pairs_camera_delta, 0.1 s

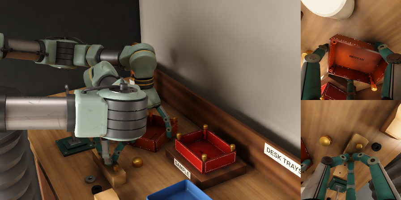R -112 161 1131, 4 90 43, -90 23 -38, 8, tips 0 -12 146, 11 6 146, -11 6 146. L -10 100 1300, 6 94 33, -24 -31 92, 121, tips 0 73 147, 54 -31 150, -60 -36 149. Base. Camera 686, -4 -90 -43

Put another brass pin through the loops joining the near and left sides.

R: position x=+0 y=-7 z=-3 grip=-8 thumb thumb_x=+0 thumb_y=+11 thumb_z=-6 index index_x=-15 index_y=-8 index_z=-9 middle middle_x=+14 middle_y=-8 middle_z=-9 | L: position x=-1 y=+3 z=+1 rotation rx=-0.8 ry=+0.2 rz=+0.1 grip=-15 thumb thumb_x=-2 thumb_y=-28 thumb_z=+3 index index_x=-6 index_y=+7 index_z=+1 middle middle_x=+24 middle_y=+31 middle_z=+0 | base forward=+0 left=+0 turn_left=+0.0
